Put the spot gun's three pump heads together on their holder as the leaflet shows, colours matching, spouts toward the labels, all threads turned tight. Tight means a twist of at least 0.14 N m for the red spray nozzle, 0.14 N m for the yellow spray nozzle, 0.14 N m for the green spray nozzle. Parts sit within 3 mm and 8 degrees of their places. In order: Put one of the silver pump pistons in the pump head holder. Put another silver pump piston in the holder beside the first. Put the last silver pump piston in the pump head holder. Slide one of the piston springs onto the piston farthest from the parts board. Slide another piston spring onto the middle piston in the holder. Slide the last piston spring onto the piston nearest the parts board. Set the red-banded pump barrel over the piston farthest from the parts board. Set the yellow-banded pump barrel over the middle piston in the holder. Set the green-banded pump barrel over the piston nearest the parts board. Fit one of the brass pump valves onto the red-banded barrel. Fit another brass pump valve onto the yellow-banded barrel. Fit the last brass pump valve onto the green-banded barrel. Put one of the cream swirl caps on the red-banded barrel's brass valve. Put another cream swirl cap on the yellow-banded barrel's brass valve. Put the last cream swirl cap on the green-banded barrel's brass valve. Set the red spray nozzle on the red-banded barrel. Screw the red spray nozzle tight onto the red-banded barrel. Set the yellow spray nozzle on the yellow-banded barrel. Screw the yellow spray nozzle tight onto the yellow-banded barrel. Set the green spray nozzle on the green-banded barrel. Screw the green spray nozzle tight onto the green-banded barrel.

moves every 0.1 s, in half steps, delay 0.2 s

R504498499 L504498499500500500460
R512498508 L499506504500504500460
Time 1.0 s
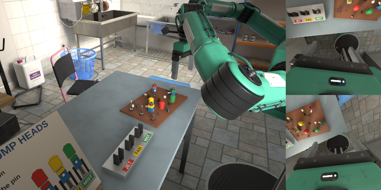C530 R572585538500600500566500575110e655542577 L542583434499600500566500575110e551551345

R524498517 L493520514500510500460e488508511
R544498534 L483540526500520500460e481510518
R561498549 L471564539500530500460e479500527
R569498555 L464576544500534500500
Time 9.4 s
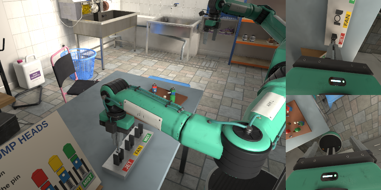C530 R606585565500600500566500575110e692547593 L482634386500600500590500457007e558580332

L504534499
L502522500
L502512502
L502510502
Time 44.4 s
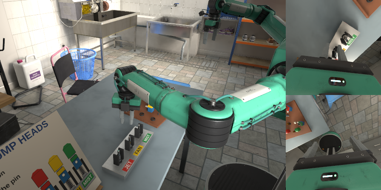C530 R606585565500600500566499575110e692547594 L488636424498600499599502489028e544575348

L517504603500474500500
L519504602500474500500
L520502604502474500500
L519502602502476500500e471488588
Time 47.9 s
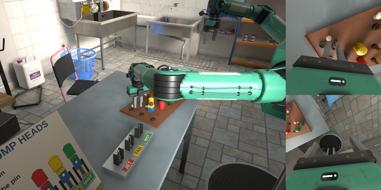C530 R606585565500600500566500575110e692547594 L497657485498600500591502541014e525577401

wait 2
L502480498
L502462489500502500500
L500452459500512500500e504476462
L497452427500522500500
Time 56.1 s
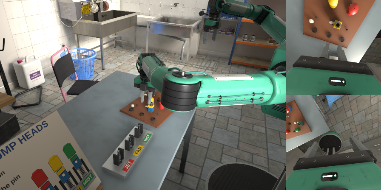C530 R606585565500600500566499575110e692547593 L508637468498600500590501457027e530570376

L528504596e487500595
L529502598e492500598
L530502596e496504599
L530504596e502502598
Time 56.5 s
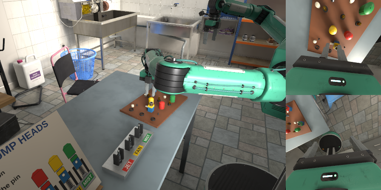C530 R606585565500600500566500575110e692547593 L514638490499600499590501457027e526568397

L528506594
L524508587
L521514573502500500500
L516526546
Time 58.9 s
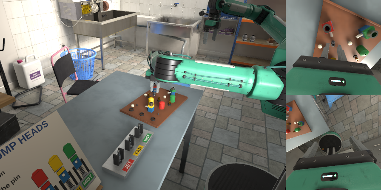C530 R606585565500600500566500575110e692547594 L521653520499600500590501457027e528575431

L502506498
hold
hold
L502496498500500500483
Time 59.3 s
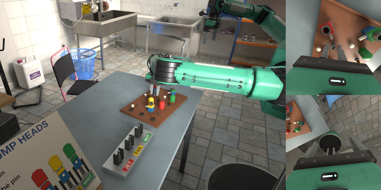C530 R606585565500600500566500575110e692547594 L521657520499600500590501457027e528578431

hold
hold
hold
hold
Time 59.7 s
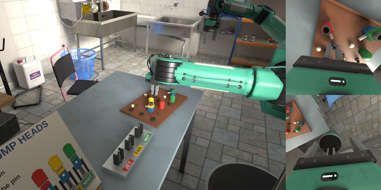C530 R606585565500600500566500575110e692547594 L521656520499600500590501457014e528578431

hold
L502482498
L501460496
L498434482e497466486
L493418465
L487428439
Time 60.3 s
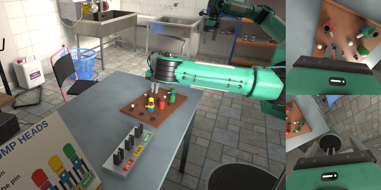C530 R606585565500600500566500575110e692547594 L521651520499600500590501457014e528576430

L482450414
L479470400e493486407
L479484396e497492409
L476488395e502498403
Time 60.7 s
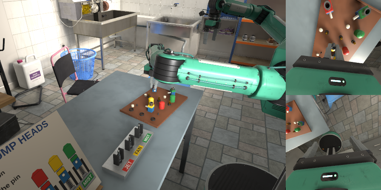C530 R606585565500600500566500575110e692547594 L518637505498600501590502457014e526568416

L477488397e507500407
L479486396
L479486396
L479486396
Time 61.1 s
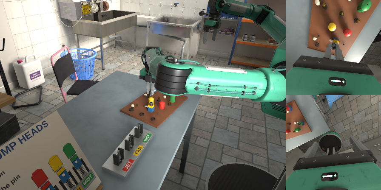C530 R606585565500600500566500575110e692547594 L513634481499600501590501457014e527567393

L479486398
L479486396e530506418
L479486396e534508419
L479486396e537514423
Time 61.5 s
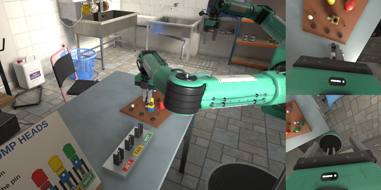C530 R606585565500600500566500575110e692547594 L508632458499600500590501457014e532569372

L479488398e540516426
L480490404e538516437
L483498416e536516446
L488516443500500502500
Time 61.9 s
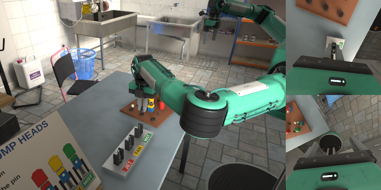C530 R606585565500600500566500575110e692547594 L503630435499600500590501457014e541572353

L496532470
L500532488
L502520498
L502508502
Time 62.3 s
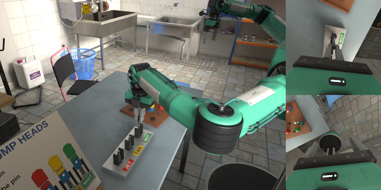C530 R606585565500600500566500575110e692547594 L500635424499600500590501457014e547575344

hold
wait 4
L504496501
hold
hold
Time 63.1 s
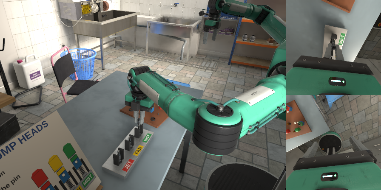C530 R606585565500600500566500575110e692547594 L500637424499600500590501457014e547576344

L502498502
hold
hold
hold
hold
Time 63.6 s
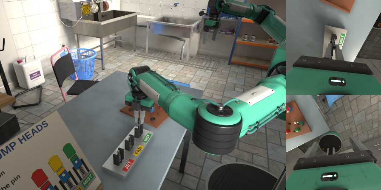C530 R606585565500600500566500575110e692547594 L500637424499600500590501457014e547576344

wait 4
L502504500
L500510500
L500512502
L502516502
L502524500
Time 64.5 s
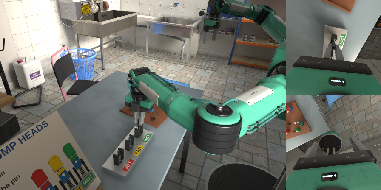C530 R606585565500600500566500575110e692547594 L500638424499600500590501457014e547576344

L502532500
L504536501
L504536501
L502526500
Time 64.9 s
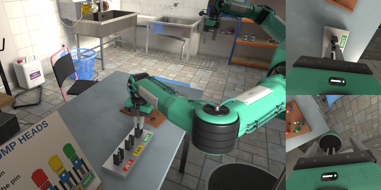C530 R606585565500600500566500575110e692547594 L500645424499600500590501457014e546576345

L502516500
L502508500
hold
hold
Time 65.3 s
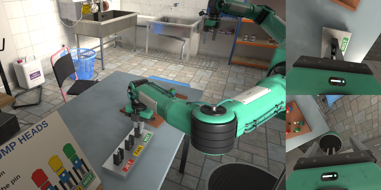C530 R606585565500600500566500575110e692547594 L500651424499600500590501457014e546577345

L502500500500500500511
hold
hold
hold
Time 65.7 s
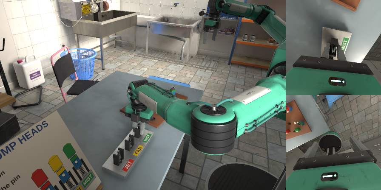C530 R606585565500600500566500575110e692547594 L500651424499600500590501457025e546577346

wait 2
L502480500
L502464500
L502446500
L503434505
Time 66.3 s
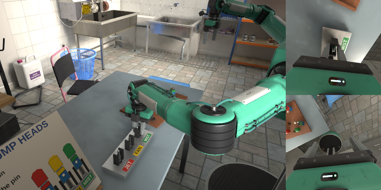C530 R606585565500600500566500575110e692547594 L500650424499600500590501457025e546577345

L511438532500496500500e484482524
L517452564500492500500e469476545
L520472588498488500500e457476566
L523490599498486500513e452478582
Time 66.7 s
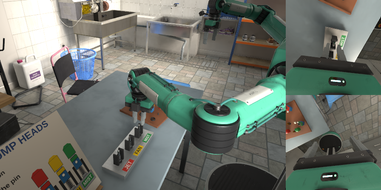C530 R606585565500600500566499575110e692547594 L501637427499600501591501458025e545575346

L523496601500486500500
L525498601500486500500
L525498603500486500500
L523496603502486500500e467484597
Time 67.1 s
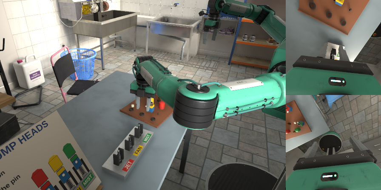C530 R606585565500600500566500575110e692547594 L505634448498600500595501467038e536570362

L523496601502486500500e473484595
L523496601500486500500e478486599
L525496601500486500500
L523496599500486502500
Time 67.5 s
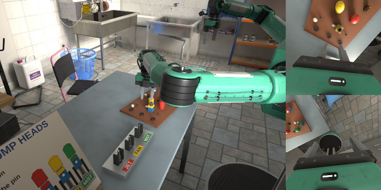C530 R606585565500600500566500575110e692547593 L509634471499600500598501478038e529567382

L523496601500486502500
L523498601502486500500
L523498601502486500500e505498601
L523496599500486500500e511494604
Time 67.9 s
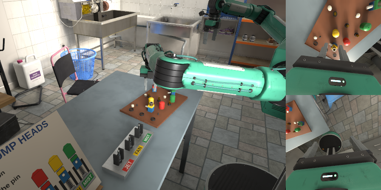C530 R606585565500600500566500575110e692547594 L514633494498600499599502489038e526566404

L523494601500486502500e516500609
L525496601502486502500e521504604
L521502594502488500500
L519510580500488500500
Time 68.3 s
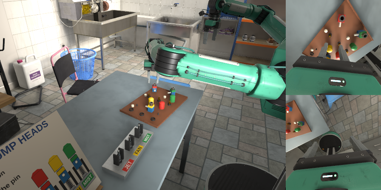C530 R606585565500600500566500575110e692547593 L518633517499600499600501500038e528565427

L513524552
L505534525502498502500
L502532508
L500520500
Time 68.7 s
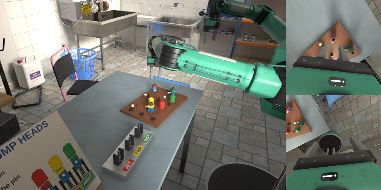C530 R606585566500600500566500575110e692547593 L522636535499600499600501508038e533568444

L501508496
hold
L502498498
hold
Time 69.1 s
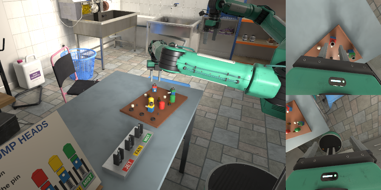C530 R606585565500600500566500575110e692547593 L522641536498600500600502508038e534571446

hold
hold
L499498496
L499498494
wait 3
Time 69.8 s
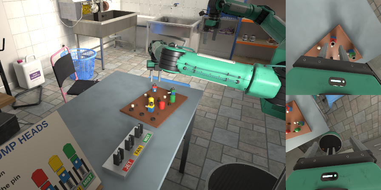C530 R606585566500600500566500575110e692547593 L522641536498600500600502508038e533571445

L500512498
L500528498500502500500
L500540498e504516509
L500542498500502500500e504516511
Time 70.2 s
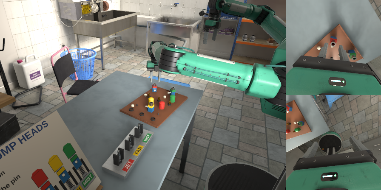C530 R606585565500600500566500575110e692547593 L522643536498600500600502508038e533572445

L502530498e502522512
L502516498
L500506498
L502504498
